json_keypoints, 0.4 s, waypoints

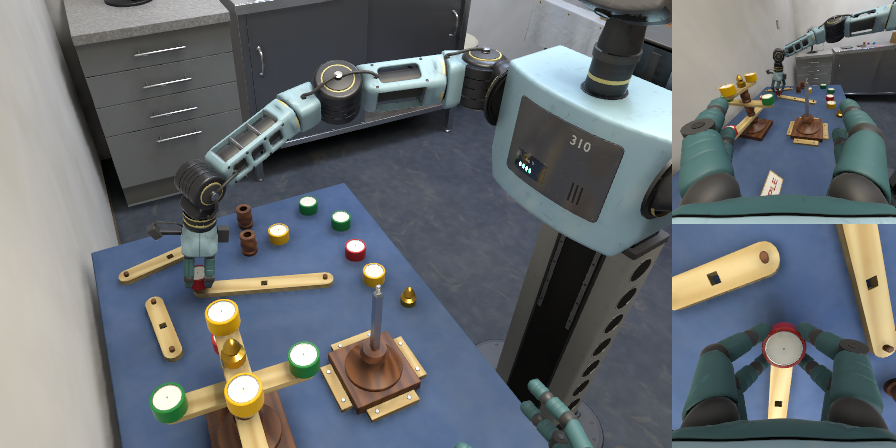R 654 -335 50, 17 -7 -98, -34 -94 1, 24, tips 19 -20 129, 19 20 130, -19 20 130, -19 -20 130. L 498 278 259, 16 -99 -7, -98 -15 -13, 112, tips 19 66 131, 19 -66 131, -19 -66 131, -19 66 131. Base. Camera 802 441 808, -39 -65 -65, -85 52 -1
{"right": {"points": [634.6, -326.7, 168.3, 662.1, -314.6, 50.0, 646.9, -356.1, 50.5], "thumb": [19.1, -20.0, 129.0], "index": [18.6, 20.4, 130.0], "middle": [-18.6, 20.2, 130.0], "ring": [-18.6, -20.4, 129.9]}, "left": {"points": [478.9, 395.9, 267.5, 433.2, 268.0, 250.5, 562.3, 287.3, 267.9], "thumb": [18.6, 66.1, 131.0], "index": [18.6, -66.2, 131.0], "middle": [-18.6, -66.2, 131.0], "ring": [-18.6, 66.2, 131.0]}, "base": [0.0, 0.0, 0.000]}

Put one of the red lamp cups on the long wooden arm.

{"right": {"points": [634.7, -326.9, 156.9, 659.8, -321.9, 38.8, 649.8, -349.4, 39.1], "thumb": [18.5, 4.2, 117.9], "index": [20.6, -19.6, 104.0], "middle": [-17.1, -19.9, 105.0], "ring": [-16.6, 19.6, 103.9]}, "left": {"points": [478.8, 396.4, 267.5, 433.0, 268.5, 250.3, 562.1, 287.8, 267.9]}, "base": [0.0, 0.1, 0.000]}
